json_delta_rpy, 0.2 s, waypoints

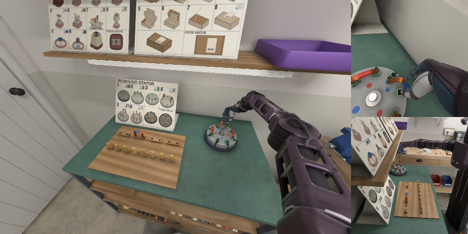R 623 -380 953, -18 19 -97, 98 11 -16, 13, tips 13 21 104, 13 57 105, 5 37 63, -8 34 56, -18 33 49. Base. Head -7 39. Camera 137 -14 1417, 77 -10 -64, -13 -99 0

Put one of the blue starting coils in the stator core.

{"arm": {"position": {"x": -0.5, "y": -0.7, "z": -7.6}, "rotation": {"roll": -0.2, "pitch": -0.1, "yaw": -0.1}, "thumb": {"thumb_x": 0.1, "thumb_y": -0.2, "thumb_z": 0.0}, "index": {"index_x": -0.1, "index_y": 0.2, "index_z": 0.0}, "middle": {"middle_x": -0.1, "middle_y": -0.1, "middle_z": -0.1}, "ring": {"ring_x": -0.1, "ring_y": 0.0, "ring_z": -0.4}, "little": {"little_x": 0.1, "little_y": 0.0, "little_z": 0.1}}, "base": {"forward": 0.0, "left": -0.1, "turn_left": 0.0}, "head": {"pan": 0.2, "tilt": 0.1}}
